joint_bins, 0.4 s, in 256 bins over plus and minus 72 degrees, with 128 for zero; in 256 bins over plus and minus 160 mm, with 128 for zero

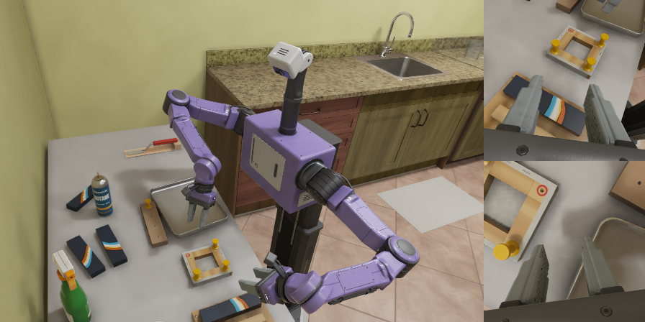R joints 110 28 71 123 -78 -75 -93, 416 0 96, 29 18 -94, 51 -86 -1, 39. L joints 145 103 45 106 104 96 -99, 429 356 191, 19 -80 -58, -97 -23 0, 48. Torso joints 820. Base. Camera 832 818 987, -49 -67 -56, -84 54 8

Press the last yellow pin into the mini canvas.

128 157 123 132 126 128 110 106 128 128 128 128 128 128 128 130 128 128 128 128
